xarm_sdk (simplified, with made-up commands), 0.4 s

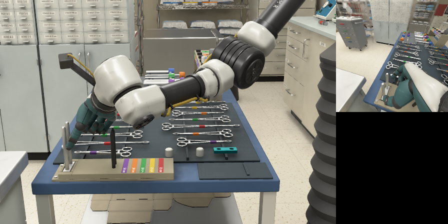R 459 -591 86, 26 -47 -84, -88 -48 0, 34, tips 15 13 124, 15 80 125, 6 43 74, -10 41 64, -22 39 59. Base. Camera 1115 32 426, -82 -48 -31, -50 86 -1
arm.set_servo_cartesian([459.5, -590.9, 85.6, -179.7, -32.4, -61.3])
arm.set_gripper_position(300)
arm.move_thumb(15.1, 12.9, 124.3)
arm.move_index(14.8, 80.3, 125.4)
arm.move_middle(6.1, 43.3, 74.0)
arm.move_ring(-9.8, 40.7, 64.5)
arm.move_little(-21.5, 39.4, 59.3)
base.move(0.0, 0.0, 0.0)

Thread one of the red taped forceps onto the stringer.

arm.set_servo_cartesian([454.2, -582.2, 144.1, -179.8, -32.3, -61.3])
arm.set_gripper_position(303)
arm.move_thumb(15.3, 12.7, 124.3)
arm.move_index(14.8, 80.6, 125.4)
arm.move_middle(6.1, 43.4, 73.8)
arm.move_ring(-9.7, 40.6, 66.2)
arm.move_little(-21.1, 39.3, 59.1)
